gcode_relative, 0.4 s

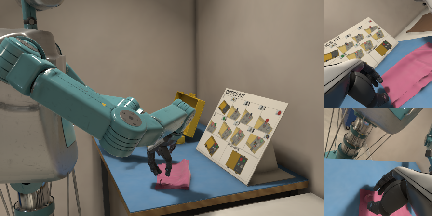R 420 -51 56, 13 -4 -99, -66 74 -11, 28, tips 15 25 125, 21 69 126, 4 68 126. L 468 159 56, 16 -19 -97, -96 22 -20, 28, tips 15 -25 125, 21 -68 126, 5 -68 125. Base. Camera 249 -1112 480, 16 97 -19, 98 -17 -3

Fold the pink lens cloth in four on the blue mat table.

T1 G91 G1 X-0.8 Y10.2 Z-0.1 A0.7 B1.8 C-7.7 S53.7
T1 M100 (thumb) -0.1 -7.5 0.1
T1 M100 (index) 0.0 7.4 -0.2
T1 M100 (middle) 0.0 7.4 0.0
T2 G91 G1 X16.2 Y-14.1 Z1.0 A3.6 B1.7 C-11.4 S53.6
T2 M100 (thumb) -0.1 7.5 0.0
T2 M100 (index) 0.0 -7.6 0.0
T2 M100 (middle) 0.0 -7.7 0.0
